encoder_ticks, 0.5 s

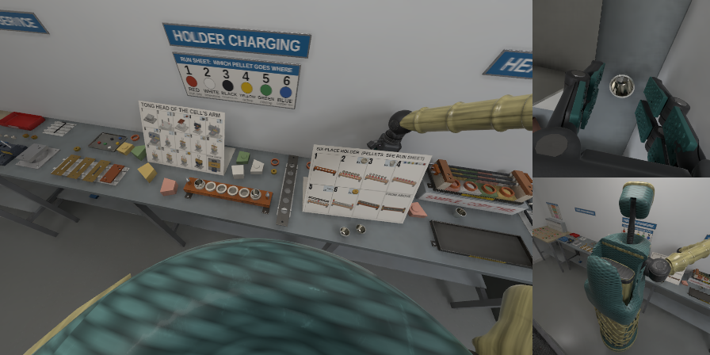R joints 113 37 33 91 -66 -50 -56, 797 -333 946, -1 -1 -100, 100 3 -1, 49. Torso joints 797. Base. Camera 121 16 1636, 57 14 -81, 23 -97 0
3330,2468,2419,3078,1292,1480,1409,49,797,0,0,2048

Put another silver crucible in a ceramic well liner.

3295,2461,2414,3047,1293,1502,1392,49,797,0,0,2048
